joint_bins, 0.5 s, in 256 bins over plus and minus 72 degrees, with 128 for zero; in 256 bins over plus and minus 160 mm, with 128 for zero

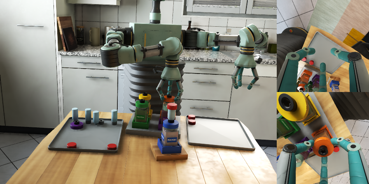R joints 81 14 -81 111 -138 123 132, 386 -1 139, 0 0 -100, -18 98 0, 51, tips 0 -34 146, 33 12 146, -25 20 145. L joints 92 59 -82 107 -129 124 50, 441 334 209, 0 0 -100, 71 71 0, 49, tips 0 33 147, 28 -16 147, -28 -16 146. Torso joints 326. Base. Camera 1587 -380 525, -94 18 -28, 18 98 4

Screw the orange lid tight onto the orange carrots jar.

128 128 128 128 128 128 128 106 128 112 132 152 134 135 115 143 134 128 128 128 128 128 128 128 88 128 128 128 128 128 128 128 128 128 128 128 128 128
